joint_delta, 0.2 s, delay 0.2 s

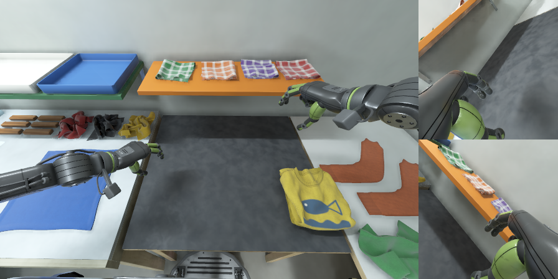R joints 85 79 -73 129 68 -47 34, 464 -231 311, 34 16 -93, 83 41 37, 71, tips 15 4 125, 24 90 125, 6 89 125, -10 41 66, -22 39 60. L joints 72 81 -98 131 35 -23 42, 403 206 130, 24 -18 -95, -75 59 -30, 60, tips 15 -9 125, 23 -84 125, 6 -84 125, -10 -40 66, -22 -39 59. Torso joints 463. Base. Camera 100 1 610, 66 1 -75, 2 -100 0

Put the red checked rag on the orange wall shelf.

R442503472550425537537500t500500500i500500500m500500500r500500500l500500500 L500500500500500500500499t500500500i501499500m500500500r500500500l500500501 B500500500
